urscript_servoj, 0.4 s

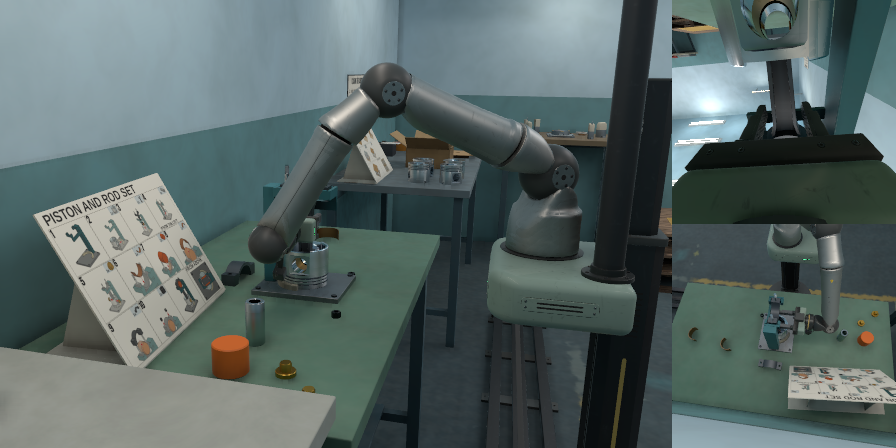R joints -29 59 -5 90 -65 100 -30, 549 20 947, 0 -100 1, 100 0 0, 50. Torso joints 521. Camera 128 1315 1269, 25 -94 -24, -96 -26 1
servoj([-0.5051, 1.0353, -0.0850, 1.5622, -1.1368, 1.7534, -0.5231])
rq_move(140)
set_torso([0.521])

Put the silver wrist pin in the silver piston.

servoj([-0.5726, 1.0418, 0.0146, 1.3899, -1.0054, 1.7933, -0.5898])
rq_move(133)
